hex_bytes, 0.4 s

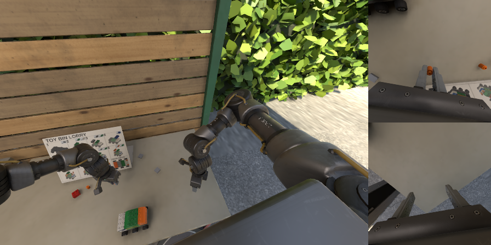R 64 664 247, 0 100 0, 27 0 96, 78. L -395 731 265, 0 100 1, -100 0 9, 14. Base. Camera 815, 0 70 72, 100 0 0

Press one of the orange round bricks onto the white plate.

8008008008008008004B4BC35806907F27FC5C5F07800800800
